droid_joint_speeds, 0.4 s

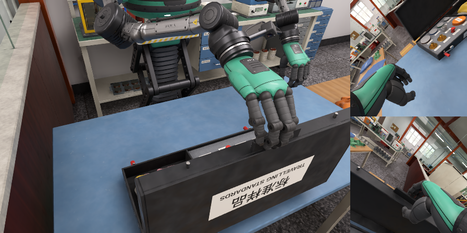R joints 67 11 -44 57 15 -56 34, 752 -110 285, 35 -1 -94, 94 -1 35, 31, tips 16 28 123, 21 73 125, 4 75 125, -13 77 121, -27 77 109. L joints 20 75 -34 120 48 -52 38, 450 295 144, 1 0 -100, -99 15 -1, 24, tips 15 -27 124, 21 -67 126, 4 -66 125, -13 -67 122, -28 -68 109. Torso joints 342. Base. Camera 953 -377 546, -72 33 -61, 41 91 1

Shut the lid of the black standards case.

[0.06, -0.02, 0.02, -0.03, 0.09, -0.12, -0.08, 0.94, 0.001, 0.027, -0.008, 0.000, -0.020, -0.006, 0.000, -0.011, -0.003, 0.000, -0.011, 0.000, 0.000, -0.005, 0.000, 0.00, 0.00, 0.00, 0.00, 0.00, 0.00, 0.00, 0.75, 0.000, 0.000, 0.000, 0.000, 0.000, 0.000, 0.000, 0.000, 0.000, 0.000, 0.000, 0.000, 0.000, 0.000, 0.000, 0.000, 0.000, 0.000, 0.000]
